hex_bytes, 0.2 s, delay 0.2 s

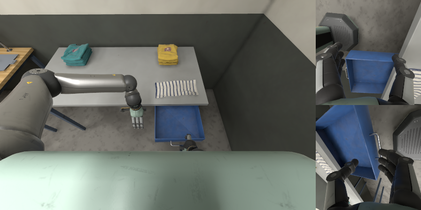R 172 738 146, 1 90 44, -18 43 -88, 49, tips 0 -34 145, 23 33 146, 0 33 147, -23 33 147. L -122 698 306, 0 100 -1, 0 1 100, 122, tips 0 70 145, 23 -69 147, 0 -69 147, -23 -69 147. Base. Head 0 60. Camera 1584, 0 87 50, 100 0 0

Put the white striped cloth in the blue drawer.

7F37997C678280B85993680080080080080F80080080F80080080080080080080080080080007E800800800800800800800800800800800800800800800800800
